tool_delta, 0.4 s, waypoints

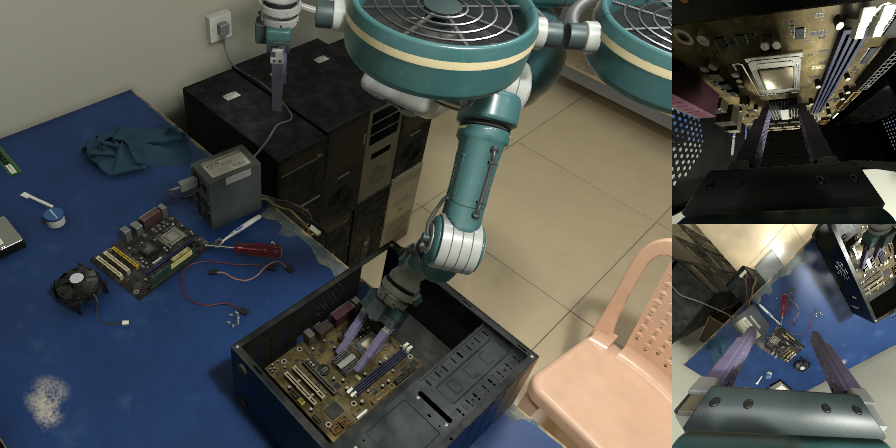R -57 628 970, 0 100 0, -2 0 -100, 80. L 106 1012 651, -49 75 -45, 68 0 -74, 40. Camera 1083, 5 71 71, 100 -8 0

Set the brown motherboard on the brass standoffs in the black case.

R500500500500500500500 L523493523499502499490
